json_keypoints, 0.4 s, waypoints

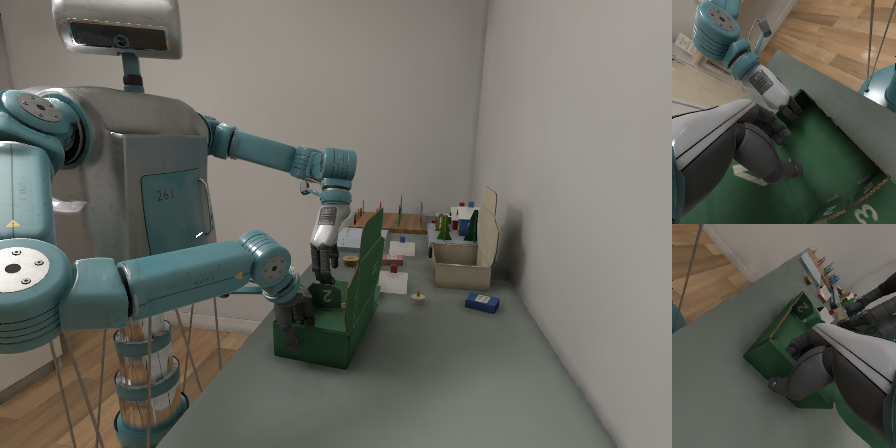R 430 -104 39, 14 -2 -99, 10 100 -1, 20, tips 15 30 124, 21 65 126, 5 65 125. L 463 9 142, 9 25 -96, 7 96 26, 42, tips 14 -17 124, 22 -74 126, 4 -73 125. Base. Camera 627 -704 412, -20 95 -23, 98 21 1
{"right": {"points": [413.1, -101.9, 158.1, 428.3, -124.3, 39.5, 432.2, -84.5, 39.2], "thumb": [15.3, 29.5, 124.2], "index": [21.3, 64.5, 125.6], "middle": [4.7, 64.5, 124.7]}, "left": {"points": [451.7, -21.5, 257.4, 464.7, 38.5, 149.8, 460.4, -21.0, 133.8], "thumb": [13.9, -16.7, 124.1], "index": [22.1, -73.8, 125.9], "middle": [3.7, -73.1, 125.3]}, "base": [0.0, 0.0, 0.000]}

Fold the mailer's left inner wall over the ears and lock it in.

{"right": {"points": [430.5, -72.8, 227.6, 436.3, -93.9, 107.9, 440.4, -53.4, 107.9], "thumb": [15.4, 29.3, 124.2], "index": [21.3, 64.4, 125.6], "middle": [3.7, 64.5, 125.7]}, "left": {"points": [460.0, 99.8, 263.4, 468.6, 143.2, 147.0, 463.0, 77.4, 141.0], "thumb": [15.2, -16.4, 124.1], "index": [21.1, -76.8, 125.9], "middle": [3.7, -76.8, 125.2]}}
